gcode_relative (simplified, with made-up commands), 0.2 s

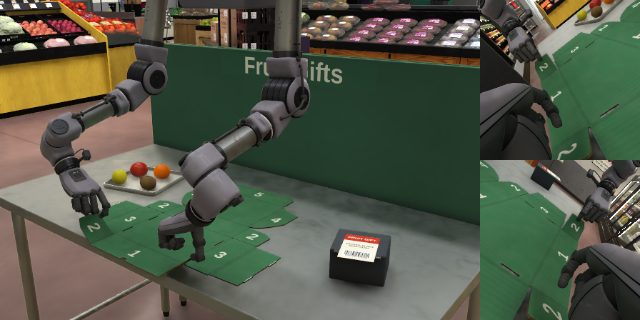R 369 -159 850, 0 10 -99, -1 99 10, 29, tips 16 15 109, 23 74 110, 5 43 74, -11 40 66, -27 37 60. L 352 179 851, 1 -9 -100, -8 99 -9, 28, tips 16 -16 108, 23 -74 109, 5 -44 74, -11 -40 66, -27 -37 60. Base. Camera 1047 1014 1423, -69 -65 -31, -68 73 -2

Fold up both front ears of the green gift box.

T1 G91 G1 X-0.7 Y20.6 Z15.9 A0.0 B0.0 C0.0 S12.9
T1 M100 (thumb) 0.1 1.9 0.0
T2 G91 G1 X0.9 Y-19.8 Z15.2 A0.1 B-0.3 C0.0 S11.9
T2 M100 (thumb) 0.2 -1.0 -0.3
